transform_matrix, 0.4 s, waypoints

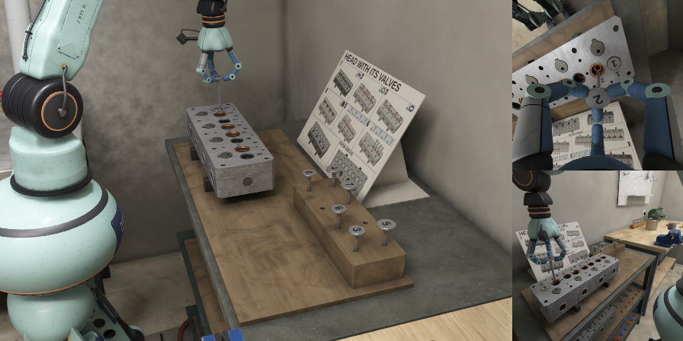R 402 297 221, -1 0 -100, 81 59 0, 28, tips 0 -22 131, 20 11 131, -19 11 131. Base. Camera 147 -1128 681, 21 86 -45, 97 -26 -4
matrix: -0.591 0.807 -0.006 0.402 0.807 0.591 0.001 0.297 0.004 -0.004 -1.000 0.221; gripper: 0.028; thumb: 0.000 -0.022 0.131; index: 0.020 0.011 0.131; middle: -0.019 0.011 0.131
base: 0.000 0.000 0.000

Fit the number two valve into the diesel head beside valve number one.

matrix: -0.613 0.790 -0.006 0.402 0.790 0.613 0.001 0.295 0.004 -0.004 -1.000 0.179; gripper: 0.014; thumb: 0.000 -0.006 0.121; index: -0.003 -0.001 0.113; middle: 0.003 -0.001 0.114
